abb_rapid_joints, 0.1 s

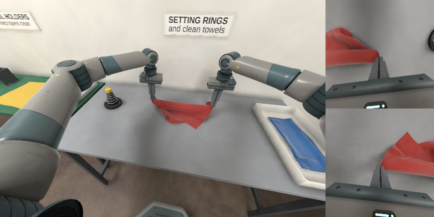R joints 92 29 -91 76 -88 91 -133, 714 -188 892, -2 0 -100, -1 100 0, 3. L joints 92 29 -91 76 92 -90 48, 718 193 884, -1 0 -100, -1 100 0, 3. Torso joints 620. Base. Camera 139 15 1350, 72 14 -68, 18 -98 0
T_ROB_R: MoveAbsJ [92.4,28.5,-91.3,76.5,-87.6,90.9,-132.6], vmax, fine, tool0;
T_ROB_R: g_MoveTo 3.0;
T_ROB_L: MoveAbsJ [91.8,28.8,-91.3,75.7,92.0,-90.1,47.7], vmax, fine, tool0;
T_ROB_L: g_MoveTo 2.7;
Set_torso [619.6];
Set_base [0.0,0.0,0.0];

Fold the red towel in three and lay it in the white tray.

T_ROB_R: MoveAbsJ [90.2,22.8,-91.8,62.6,-89.5,88.4,-140.8], vmax, fine, tool0;
T_ROB_R: g_MoveTo 5.1;
T_ROB_L: MoveAbsJ [89.7,23.8,-91.3,63.0,90.3,-88.3,40.1], vmax, fine, tool0;
T_ROB_L: g_MoveTo 4.4;
